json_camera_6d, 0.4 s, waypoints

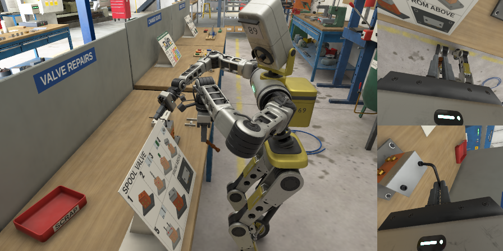R -154 -40 1278, -50 81 -30, -29 -49 -83, 4. L 59 46 1006, 1 87 49, 10 -49 87, 11. Base. Camera 742, -1 -88 -48
{"right": {"position": [-0.154, -0.040, 1.278], "rotation": [0.817, 0.327, -0.475, -0.286, -0.486, -0.826], "gripper": 0.004}, "left": {"position": [0.059, 0.046, 1.006], "rotation": [-0.995, -0.039, 0.087, 0.095, -0.485, 0.869], "gripper": 0.011}, "base": [0.000, 0.000, 0.000]}

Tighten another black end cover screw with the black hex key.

{"right": {"position": [-0.141, -0.045, 1.291], "rotation": [0.645, 0.404, -0.648, -0.423, -0.518, -0.744], "gripper": 0.000}, "left": {"position": [0.059, 0.044, 1.006], "rotation": [-0.995, -0.039, 0.087, 0.095, -0.484, 0.870], "gripper": 0.000}, "base": [0.000, 0.000, 0.000]}
